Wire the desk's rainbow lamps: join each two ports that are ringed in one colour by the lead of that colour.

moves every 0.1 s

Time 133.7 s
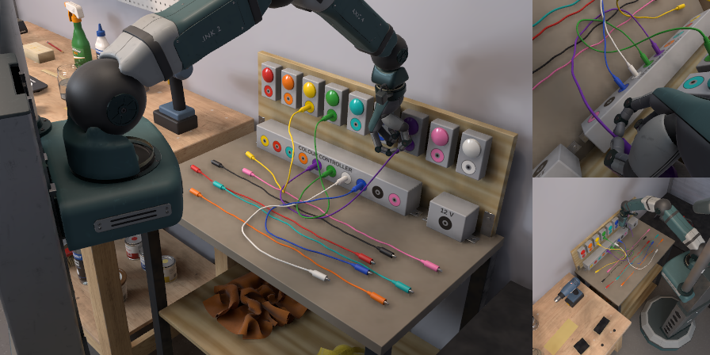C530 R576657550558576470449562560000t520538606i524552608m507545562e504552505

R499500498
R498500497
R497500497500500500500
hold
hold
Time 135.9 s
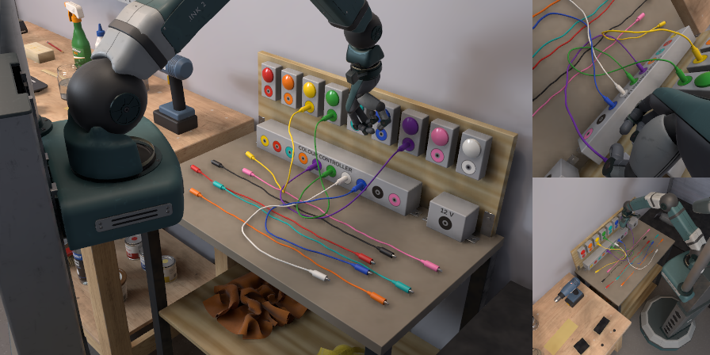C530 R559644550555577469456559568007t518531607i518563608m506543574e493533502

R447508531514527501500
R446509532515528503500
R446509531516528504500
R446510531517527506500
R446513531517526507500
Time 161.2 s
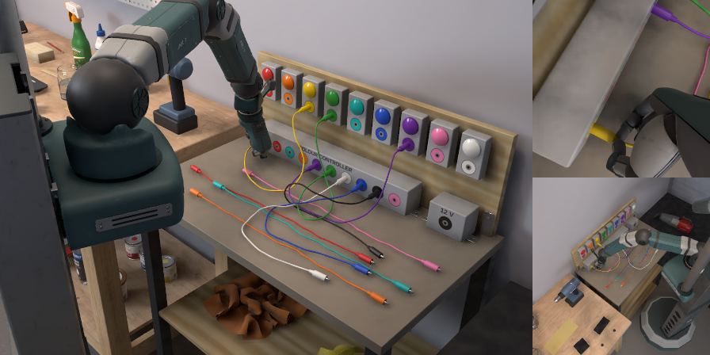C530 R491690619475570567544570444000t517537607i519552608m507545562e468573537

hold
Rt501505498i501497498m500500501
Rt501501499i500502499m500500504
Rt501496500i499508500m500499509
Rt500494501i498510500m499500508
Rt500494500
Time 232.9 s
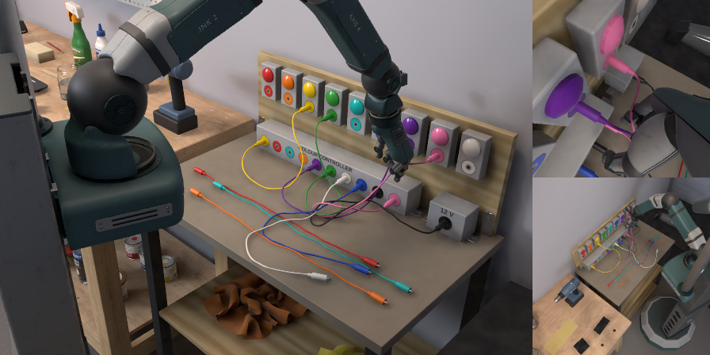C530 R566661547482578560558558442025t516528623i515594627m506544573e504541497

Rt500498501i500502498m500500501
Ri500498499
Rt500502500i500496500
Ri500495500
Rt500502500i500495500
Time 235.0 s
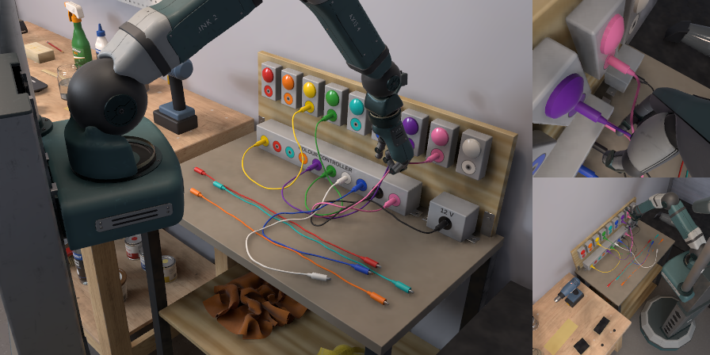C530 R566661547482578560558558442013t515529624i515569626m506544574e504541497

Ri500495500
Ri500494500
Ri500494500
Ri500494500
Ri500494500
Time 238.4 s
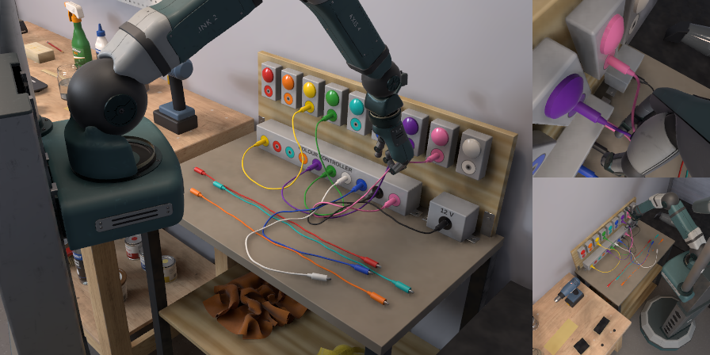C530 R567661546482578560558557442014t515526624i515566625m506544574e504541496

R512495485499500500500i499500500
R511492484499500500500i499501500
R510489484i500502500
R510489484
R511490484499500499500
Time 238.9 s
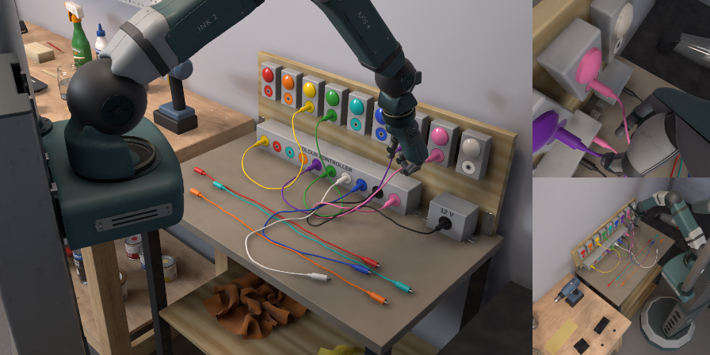C530 R572657538482579559558556441015t515526624i515568625m506544574e506539492

R511491483
R511492482
R509492483499500500500
R506488486
R503485491
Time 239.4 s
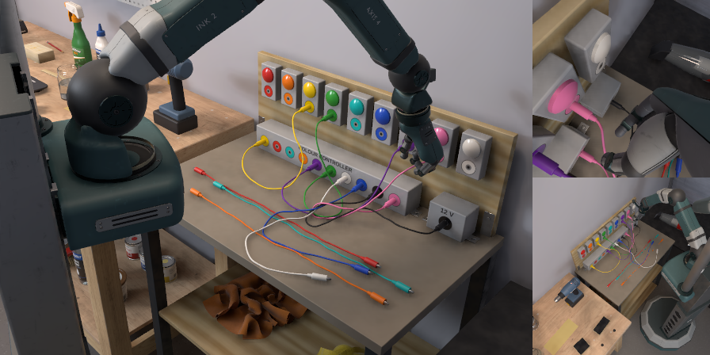C530 R577652530483580558559555441015t515526624i515568625m506544574e506537487

R501489495
R500496498500500500500
hold
R500500500
R500502499t500505500i500495500
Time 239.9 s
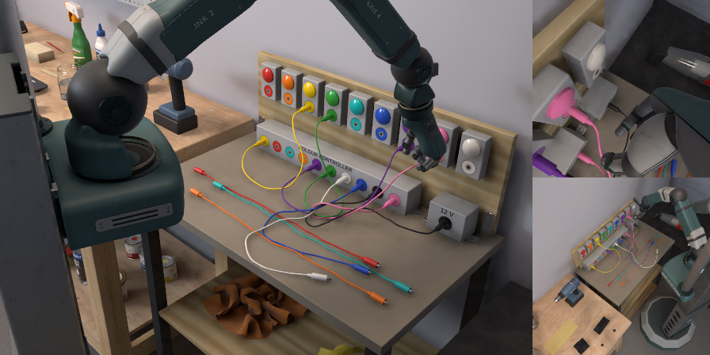C530 R578650529483580557559555440015t515526624i515568625m506544574e505535486

R501511497t500504499i500496499
R503522494t500504500i500496500
R503530494t500505499i500495499
R503532495500500500500t500501501i500499501
R501533497t500504499i500495499m500500499
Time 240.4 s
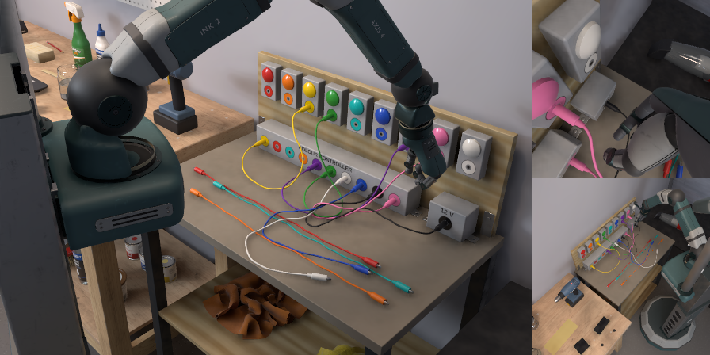C530 R579661527483580557559555440006t515532624i515562625m506544574e510542487

R500532499t500498500i500501500m500499500
R497531502t500498500i500502500m500500501
R495528507m500500501
R492524512
R490519515501500500500
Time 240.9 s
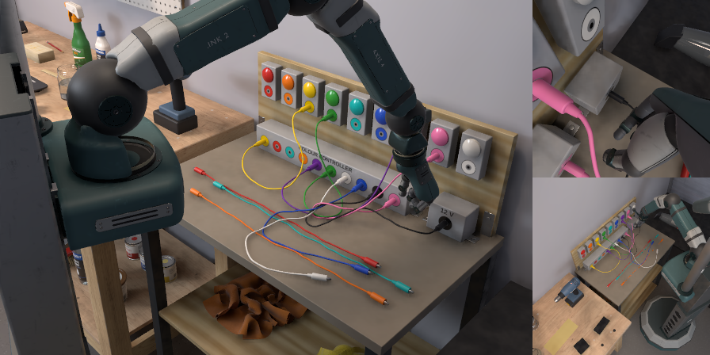C530 R577676529483580557558555440008t515530624i516563625m506544575e514552490

R490515516
R490512516501500500500
R489509515
R490505513501500500500
R490503512
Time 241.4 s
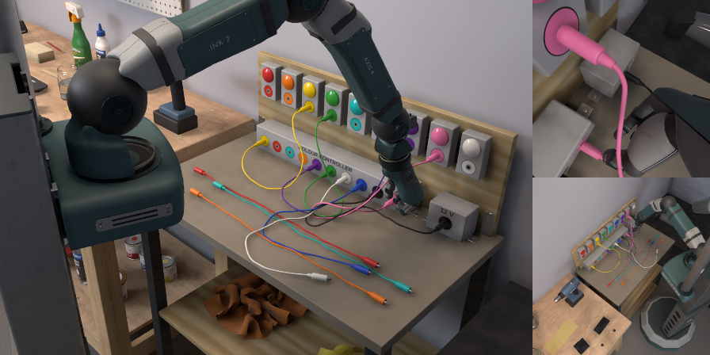C530 R572681537483579559558556441008t515530624i516563625m506544575e513555495

R491503511
R494502507
hold
R499500500500500500500t500500501
hold
R500501500
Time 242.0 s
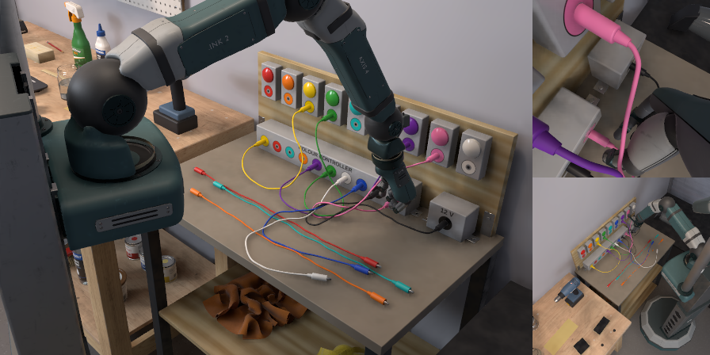C530 R569682540482579559558557442008t515530625i516563625m506544575e512555497

R500506501
R499511501t499500500
R499513501
R499511502
R499507501
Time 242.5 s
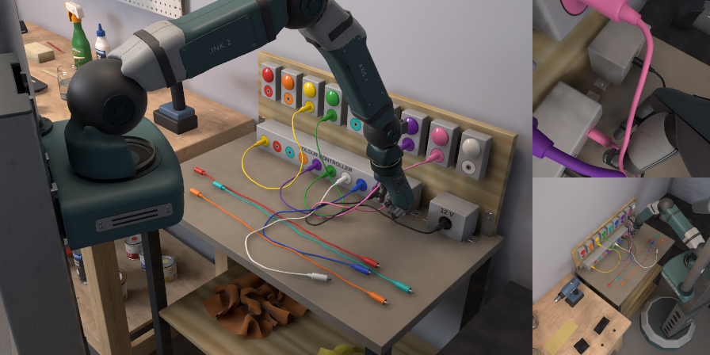C530 R569686541482579559558557442008t515530625i516563625m506544575e513559498

hold
hold
Rt500507499i500496500
hold
Ri500496500
Rt500504500i500496500
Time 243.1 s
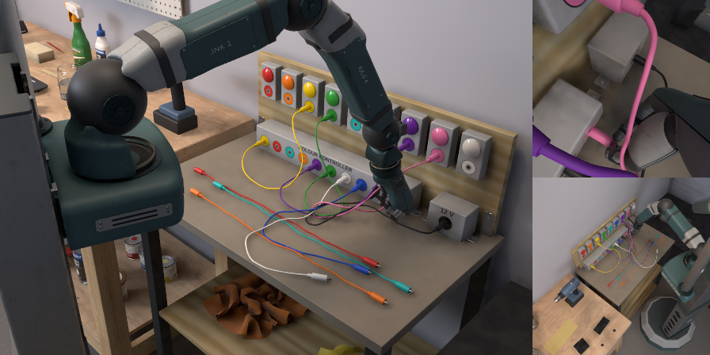C530 R568687541482579559558557442000t515536624i516559625m506544575e513560498

Rt500498500i500496500
Ri500495500
Rt500501500i500499500
Rt501508498i501495498m500500499
Rt502514496i502489495m500500497
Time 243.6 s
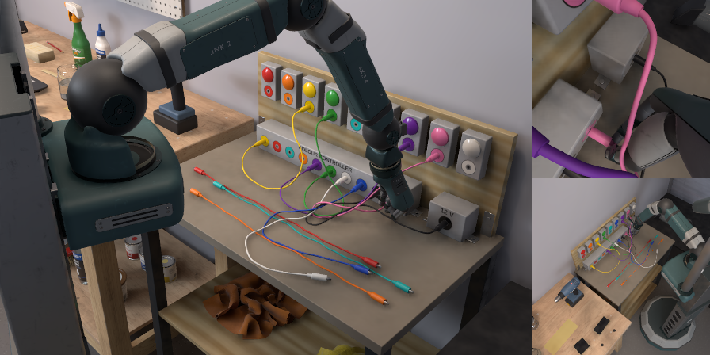C530 R568687541482579559558557442000t515536624i516555625m506544574e513560498

Rt502515495i502488495
Ri502488495m500500497
Rm500500497
Rm500500497
Rt501514495i502487495m500500497
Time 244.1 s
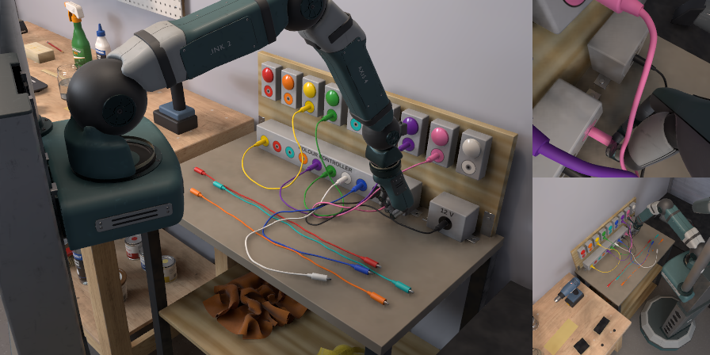C530 R568687541482579559558557442000t515538624i516555625m507544569e513560498

Rt502515495m500500497
Rm500500497
Rm500500497
hold
R502500501i503486494m500500497
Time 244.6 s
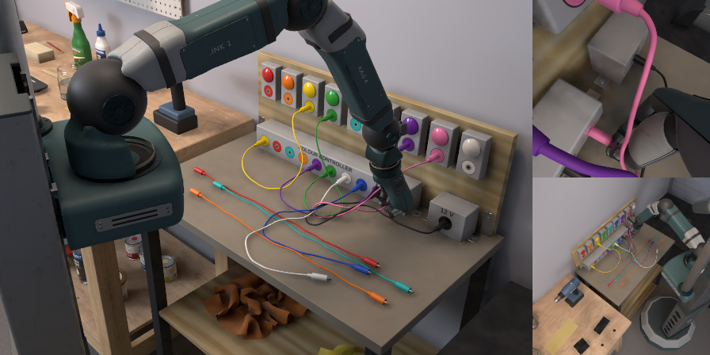C530 R568687541482579559558557442000t515539624i516555625m507544565e513559498

R503500502
R504500503
R504500504500500500500
R505499505
R506499506
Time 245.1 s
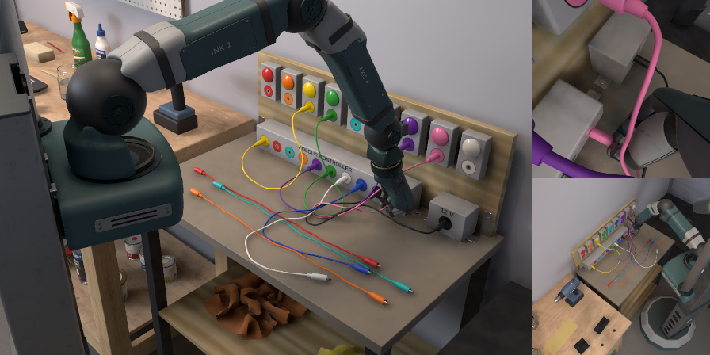C530 R569688541482579559558557442000t514539624i517555625m507544563e513560498

hold
R505499505
R503499503
R501499501
R499499500
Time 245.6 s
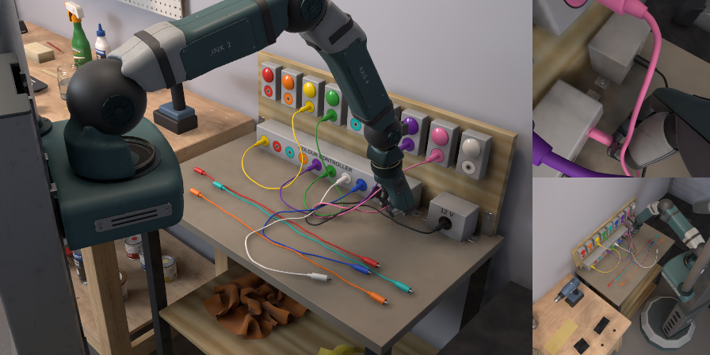C530 R569688541482579559558557442000t514539624i517556625m507544563e513560498

R499499499
R499499499
hold
R500500500
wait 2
R501500502
R503500505
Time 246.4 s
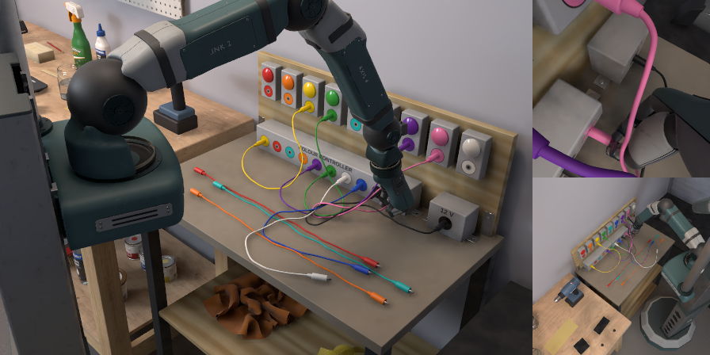C530 R568687541482579559558557442000t515539624i518555625m507544563e513560498

R504500506
R505499506
R506499506
R506499507
hold
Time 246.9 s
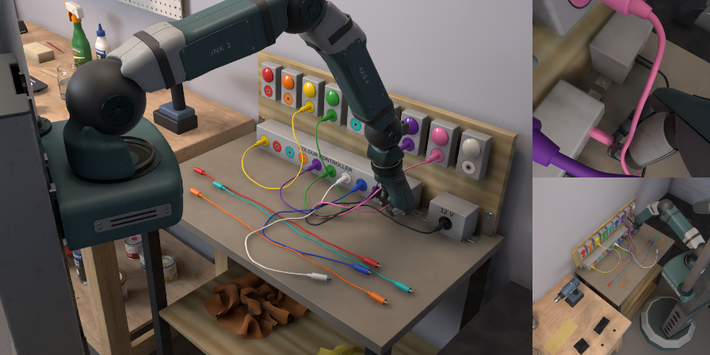C530 R569688541481579559557557441000t513539624i517556625m507544563e513561498

hold
R503499503
R500499500
R498499499
R498499498
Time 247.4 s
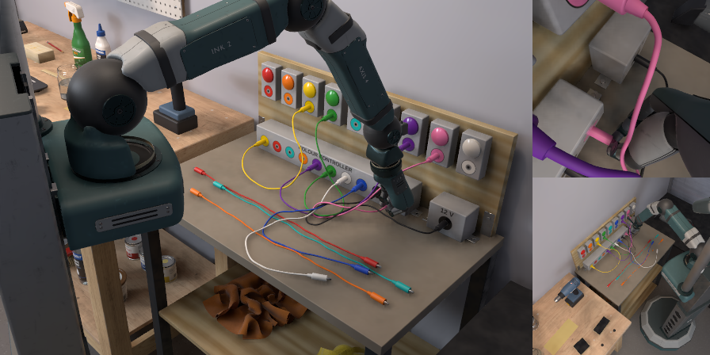C530 R568687541482579559558557442000t515539624i518556625m507544563e513560498

hold
R499500499
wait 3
Rm500501500
Rt500509497i500490496m500500502
Rt500499499i499499499m500499507
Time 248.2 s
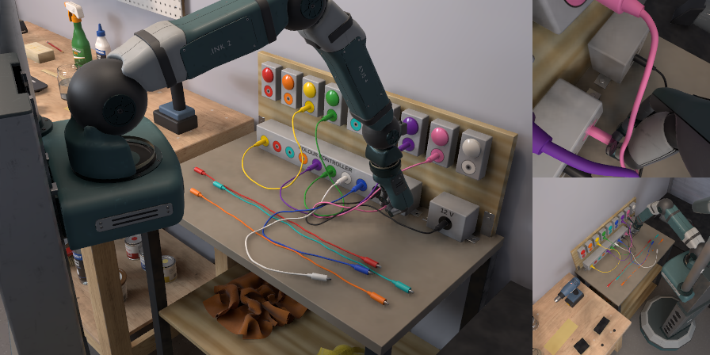C530 R568687541482579559558557442000t516539624i517556625m507545563e513559498

Rt499492500i498506500m500500507
Rt499492500i498507500m500500505
Rt500493501i499507501
Rt500496501i499503501m500500502
Rt500499500m499500502
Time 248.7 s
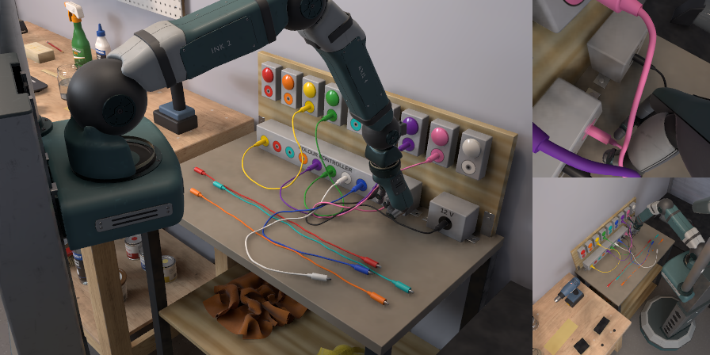C530 R568687541482579559558557442009t515530624i515564626m506544572e513559498

Ri500499500m499500502
Rt500501500m500500502
Rm500500502
R500498500
R501490497
R503482492
R510480482499500500500
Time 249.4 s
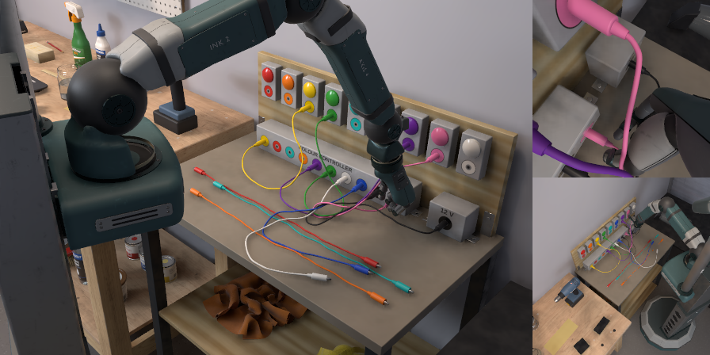C530 R569682539482579559558557442007t515531624i515563626m506544574e512556497

R516481472499500499500
R516477462498500499500
R509470455
R493469452498500500500
R478474453498500500500
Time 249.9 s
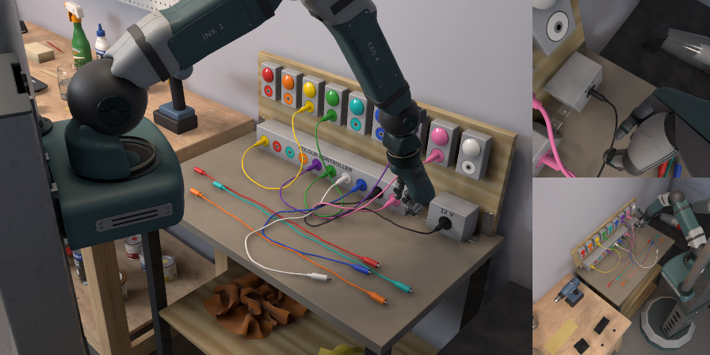C530 R572669518484581556559554440007t515531624i515563626m506544574e512544485

R474481460
R479486470499500500500
R488493484
R496498494
R500500499500500500500
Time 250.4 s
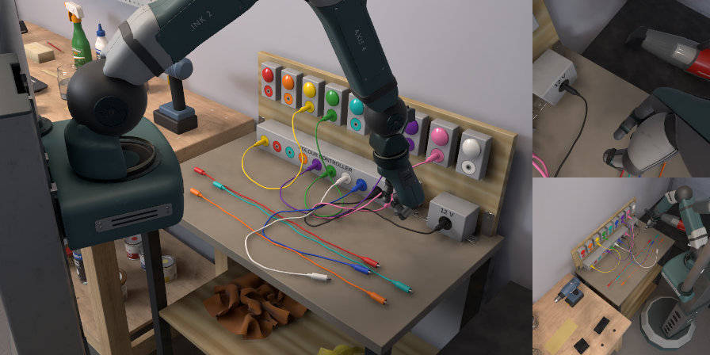C530 R564665507484582555559553439007t515531624i515563626m506544574e507533478

hold
R500500500
hold
Rt500496501i499506501
Rt500483502i499520502
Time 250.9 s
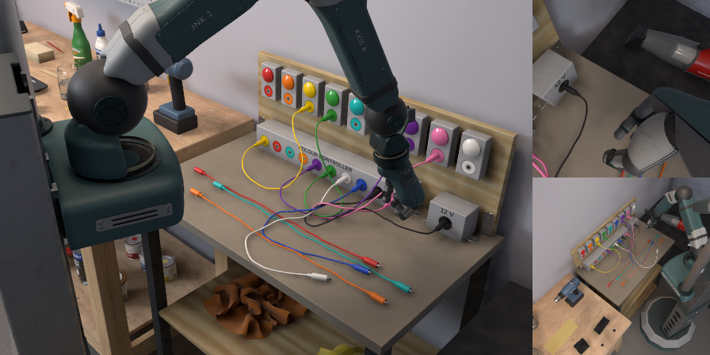C530 R564665507484582556559553439012t515528625i515567627m506544574e507533478

Rt500468501i499534500
Rt500464498i500534497
Rt500474497i501522496
hold
hold
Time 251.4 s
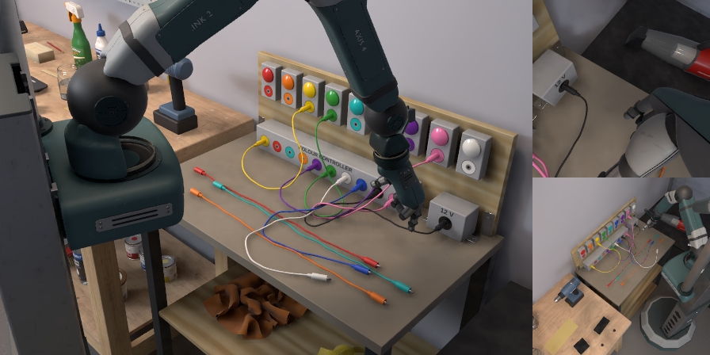C530 R564665507484582556559553439070t515489623i515605624m506544574e507533478

hold
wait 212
R498501499499493497500t501514501i500485501
R496503498497484495500t501515501i500483500
R494504496495477492500t500513498i500486495
R494505496494474490500t500509493i501486483
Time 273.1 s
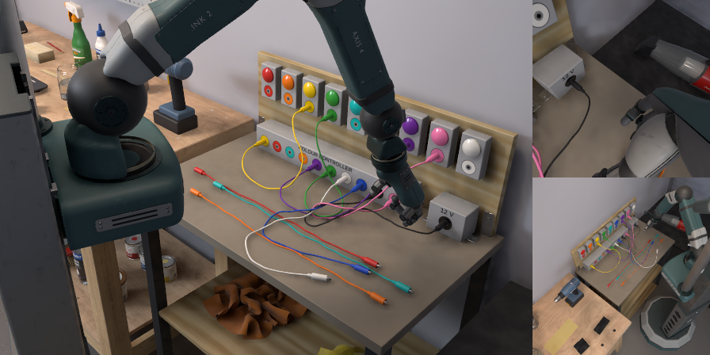C530 R563666506480585549573547450047t516503624i515588623m506544574e507533478

R493505496493472489500t500511485i501489484
R492505497492472489500t500510485i501491490
R492505497492472488500t501511489i501491497
R491505497491473488500t501511495i501488500
R491505497490473488500t501510498i501493500
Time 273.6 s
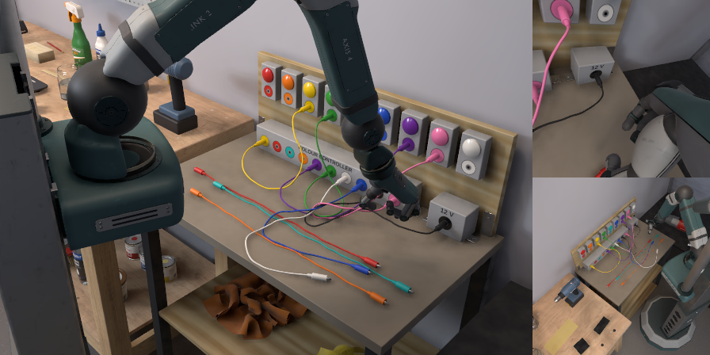C530 R559669503479594526596525488021t517521607i517569608m506544574e507533478

R491505497490473488500t501509500i501495500
R491506497489474488500t501506500
R490506497489474488500t500497500i500497499
R490506497488475487500t499497499i500495498m500500498
R490506497488475487500t500501500i500499500m500499500
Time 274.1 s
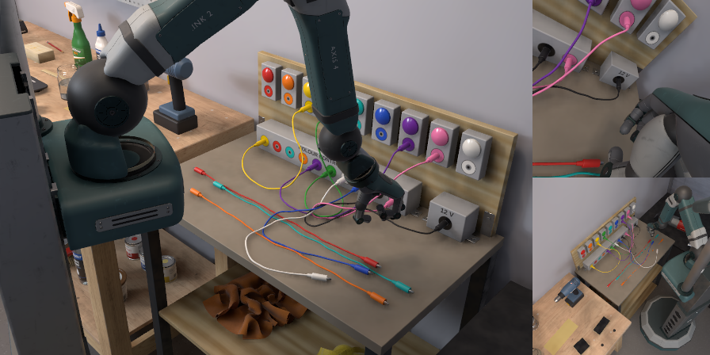C530 R555672500495600500595505531012t517526606i518563607m506544574e507534479

R490506496487476487500m500500501
R489506496486476487500
R489507496486476486500t500502499i500497499m500500499
R489507496485477486500t500502500i500501500m500500501
R489507496485478486500t500501500i500501500m500500501
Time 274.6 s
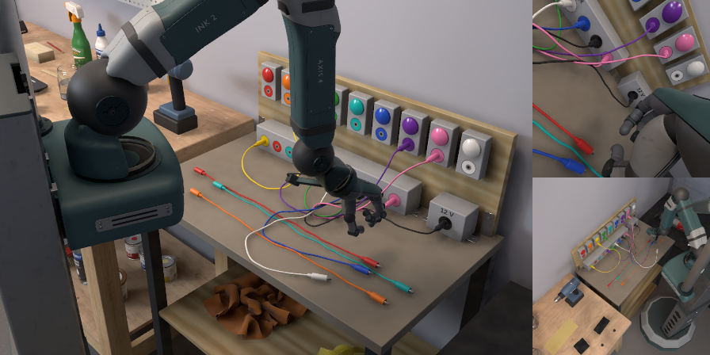C530 R551675497524595479574496568007t517530606i518562607m506543574e509537482

R489507496485479486500m500500501
R491506497487482487500
R493505497490487490500
R497503498494493495500
hold
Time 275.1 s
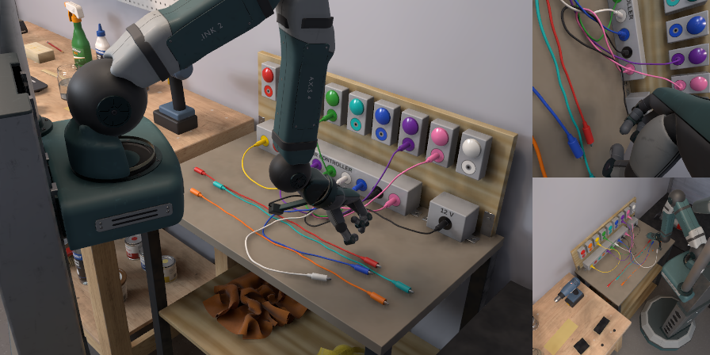C530 R548677496548583471552500585008t517530606i518564607m506543575e511543485

R500500500
hold
R500501500
R499508499
R499516499
R499521499
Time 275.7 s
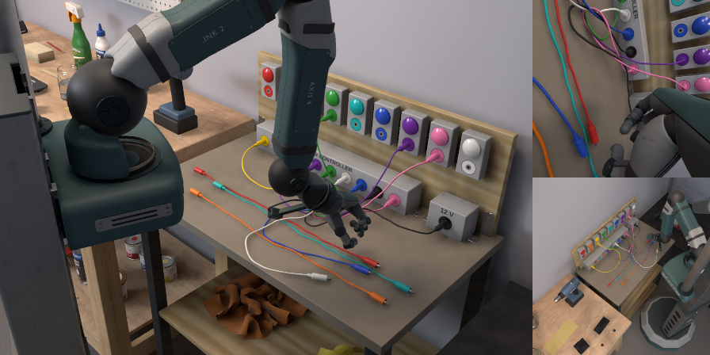C530 R547680495548583471552500585008t517530606i518564607m506543575e513546485

R499522499
R498520498
R498518499
R499511499
R500504500
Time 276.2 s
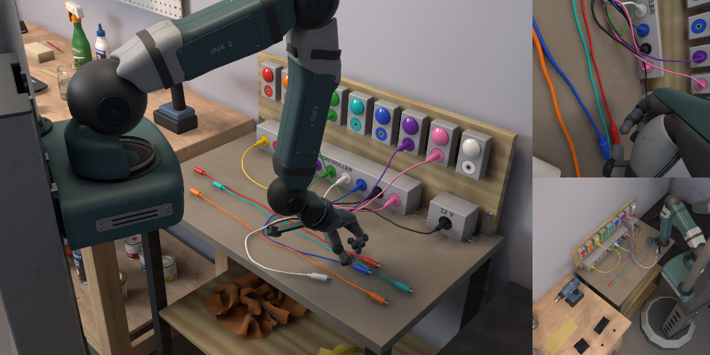C530 R547690495548583471552500585008t517530606i518564607m506543575e517556487

hold
hold
R499507499
R498515498500501500500
R498518498
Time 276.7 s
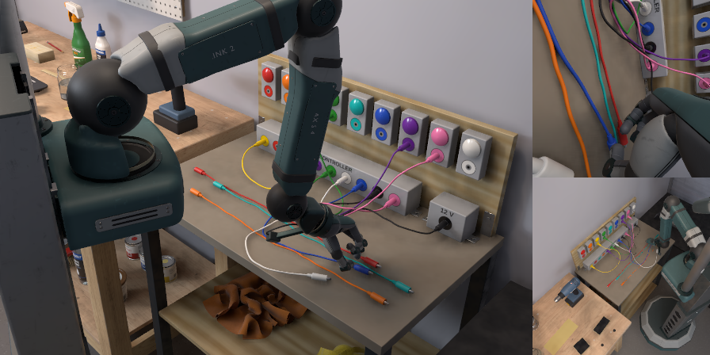C530 R546694494547583471553500585008t517530606i518564607m506543575e518559487

R499515499
R500509500
hold
R500501500500500500500i500500501
hold
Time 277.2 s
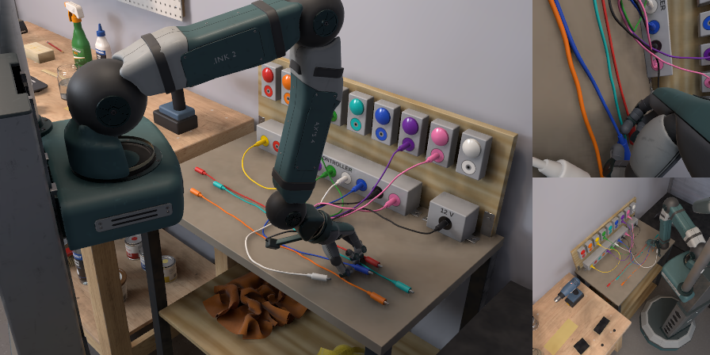C530 R546696494548583471553500585008t517530606i518563607m506543575e519563487

hold
Rt500505501i500496501
hold
Rt501504500i501495500
Ri501495500
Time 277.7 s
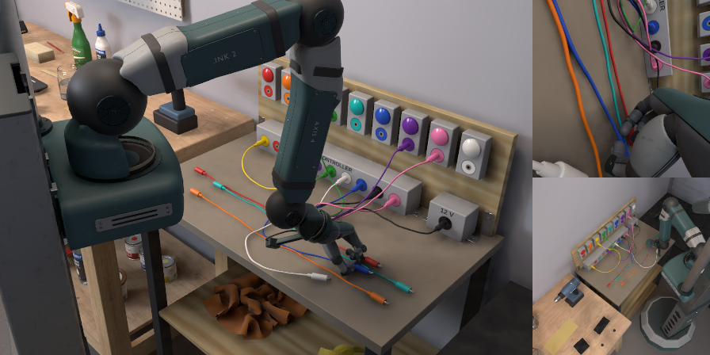C530 R546696494548583471553499585001t517535607i518560608m506543574e519563487

Ri501495500
Rt500501500i500495500
Rt500497500i500495500
Ri501495500
Ri501495500
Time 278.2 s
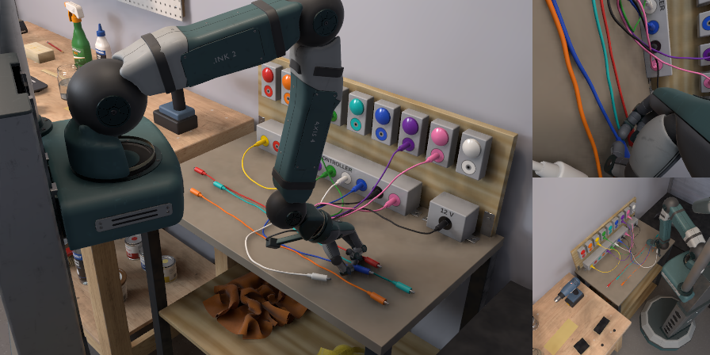C530 R546696494548583471553499585000t518533606i519554608m506543574e519563487

Ri501495500
Ri500495499
Rt500502499i500499499
Rt501506497i501496497m500500498
Rt501510495i502492495m500500497
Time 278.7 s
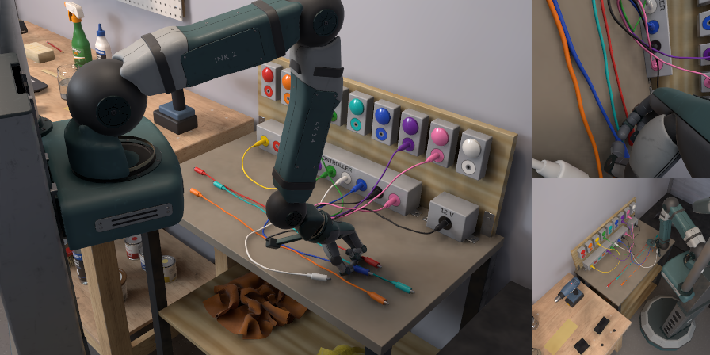C530 R546696494548583471553499585000t518534606i519553607m506543573e519563487

R499501499t501510495i502490495m500500497
R499494498t501510496m500500497
R498486497m500500497
R498481497t501509496m500500497
R497482497t500505498i501494497m500500497
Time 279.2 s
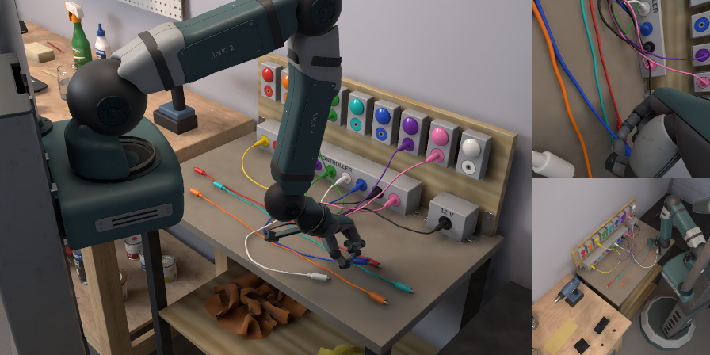C530 R545691493548583471553500585000t518536606i519551608m506543569e518558487

R498488498i501495497m500500497
Rm500500497
R500500500500500500500t500505498m500500497
R501500500
Rm500501498
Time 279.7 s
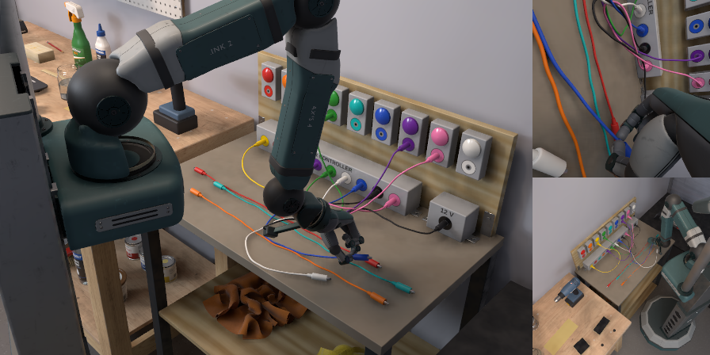C530 R545689493548583470553500585000t518535606i519552608m506543564e517555486

hold
hold
R507487507497496501500
R515473515493492502500
R521460524490488503500m500501499
